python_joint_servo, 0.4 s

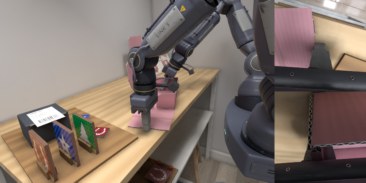R joints 6 26 23 119 -73 30 62, 482 -136 22, 48 7 -88, -16 99 -1, 9. L joints 6 21 5 110 -29 52 18, 417 253 12, 0 0 -100, -2 100 0, 0. Torso joints 436. Base. Camera 227 693 303, 42 -85 -33, -91 -42 -6
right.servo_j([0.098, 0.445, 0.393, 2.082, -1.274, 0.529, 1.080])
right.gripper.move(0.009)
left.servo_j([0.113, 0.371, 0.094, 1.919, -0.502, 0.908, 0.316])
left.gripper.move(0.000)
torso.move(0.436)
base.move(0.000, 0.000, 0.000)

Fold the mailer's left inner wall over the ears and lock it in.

right.servo_j([0.078, 0.455, 0.358, 2.101, -1.371, 0.493, 1.176])
right.gripper.move(0.000)
left.servo_j([0.001, 0.218, -0.014, 2.199, -0.860, 0.510, 0.676])
left.gripper.move(0.002)
torso.move(0.435)
